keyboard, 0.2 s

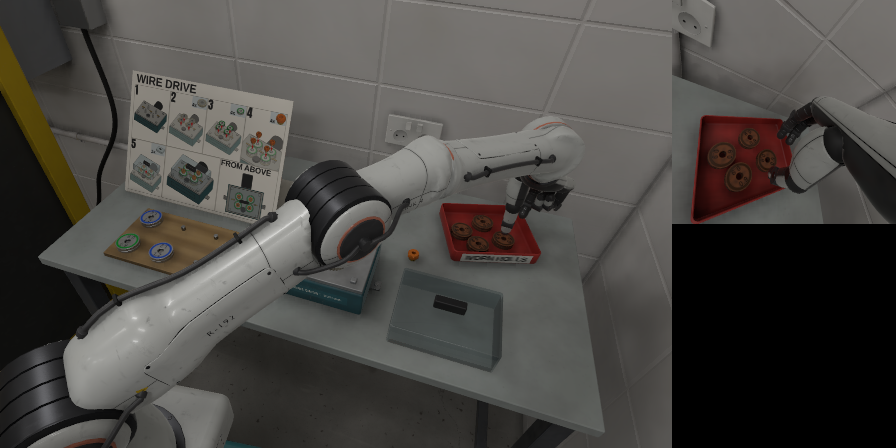R 428 614 693, 1 100 0, 61 0 79, 56, tips 21 28 177, 34 105 178, 9 105 178, -14 59 85, -30 56 77. Base. Camera 699, 3 68 73, 100 -4 0

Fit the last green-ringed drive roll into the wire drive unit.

> a16 r42 s1 q1 ring 0 -1 3 little -1 0 1
